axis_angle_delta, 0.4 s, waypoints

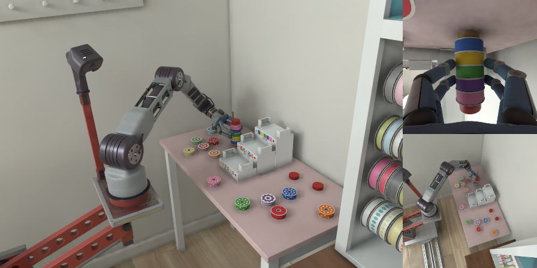R 922 206 76, 30 -85 -42, 94 33 0, 51, tips 18 -33 147, 18 33 147, -18 34 147, -18 -34 147. Base. Camera 84 -1174 856, 38 81 -44, 89 -45 -6

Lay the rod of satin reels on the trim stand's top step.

position: 0.0 0.0 0.6; gripper: 3.2; thumb: 0.0 1.9 -0.6; index: 0.0 -2.7 -0.8; middle: 0.0 -2.8 -0.8; ring: 0.0 2.7 -0.9
